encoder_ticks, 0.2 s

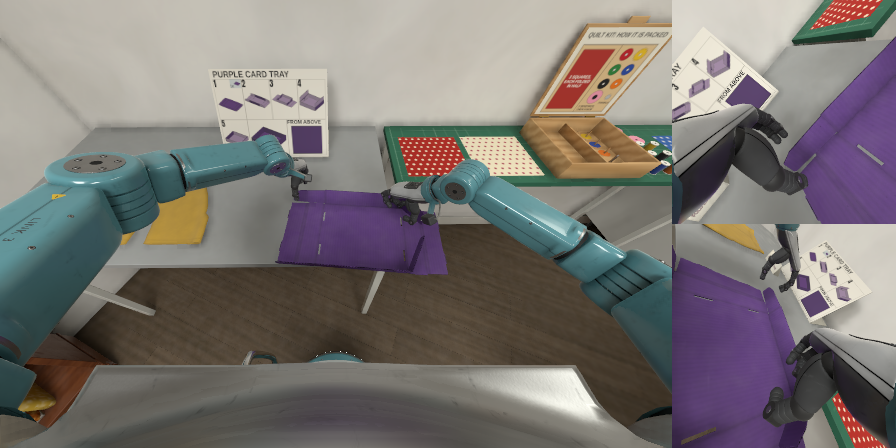R joints 48 43 -55 98 54 -56 6, 513 -173 93, 0 0 -100, 77 63 0, 27, tips 17 18 106, 16 75 107, 6 43 74. L joints 80 19 -100 61 57 -43 49, 632 115 73, -5 1 -100, -98 19 5, 63, tips 15 -8 124, 21 -86 125, 4 -86 125. Torso joints 355. Base. Head 0 55. Camera 124 0 600, 57 0 -82, 0 -100 0
2590,2533,1419,3166,2658,1409,2114,27,17,18,106,16,75,107,6,43,74,2957,2260,907,2739,2702,1554,2604,63,15,-8,124,21,-86,125,4,-86,125,355,0,0,2048,2048,2675

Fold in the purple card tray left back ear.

2589,2533,1419,3166,2658,1409,2115,27,16,18,107,16,76,108,6,43,74,2937,2246,906,2711,2683,1570,2614,63,15,-8,124,21,-86,125,4,-85,125,355,0,0,2048,2048,2675
